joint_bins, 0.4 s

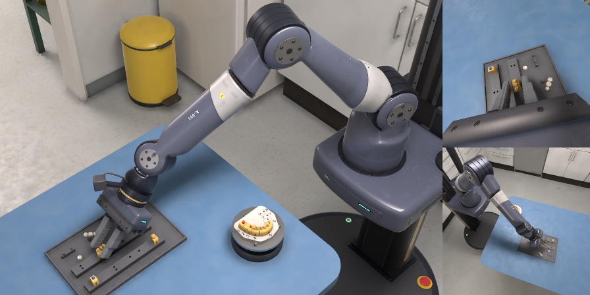R joints 19 55 72 -126 -18 -67, 717 -166 36, 69 2 -72, 3 -100 0, 25. Torso joints 513. Base. Camera 985 540 1061, -45 -54 -72, -77 64 0

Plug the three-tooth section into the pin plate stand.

128 128 127 126 128 130 34 128 128 128 128
